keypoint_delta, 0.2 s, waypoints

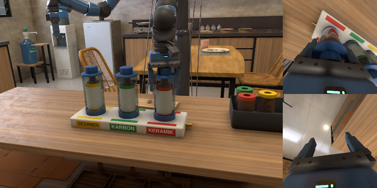R -502 115 1490, 0 100 0, 39 0 -92, 94. L 70 252 814, 0 100 0, -100 0 -7, 79. Base. Camera 409, -1 32 95, 100 4 0

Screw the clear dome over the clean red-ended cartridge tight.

R500500500 L500499501489501498511501501 B500500500
